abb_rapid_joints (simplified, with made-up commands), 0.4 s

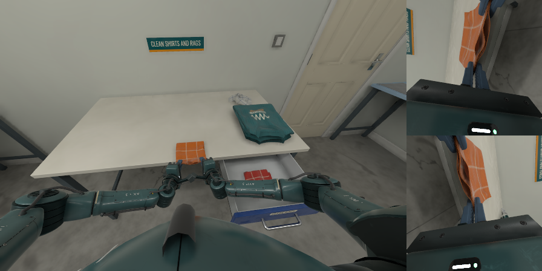R joints 42 27 -91 89 -35 -53 17, 532 -54 813, 91 22 -35, 36 -1 93, 5. L joints 50 27 -103 90 -32 -58 26, 527 57 812, 91 -22 -35, -36 -1 -93, 7. Torso joints 447. Base. Head -7 43. Camera 112 -10 1380, 73 -9 -68, -12 -99 0
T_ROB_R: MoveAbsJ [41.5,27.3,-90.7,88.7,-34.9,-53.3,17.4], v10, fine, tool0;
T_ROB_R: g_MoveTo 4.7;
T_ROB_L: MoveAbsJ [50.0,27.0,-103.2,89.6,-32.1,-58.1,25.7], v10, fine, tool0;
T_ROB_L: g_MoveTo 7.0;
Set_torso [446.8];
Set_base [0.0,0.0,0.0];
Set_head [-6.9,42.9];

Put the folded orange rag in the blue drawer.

T_ROB_R: MoveAbsJ [49.4,30.5,-88.9,97.9,-10.9,-55.3,3.8], v150, fine, tool0;
T_ROB_R: g_MoveTo 0.0;
T_ROB_L: MoveAbsJ [58.0,30.6,-100.8,98.8,-10.8,-57.0,13.7], v150, fine, tool0;
T_ROB_L: g_MoveTo 7.6;
Set_base [0.2,0.1,0.0];
Set_head [-7.0,43.0];
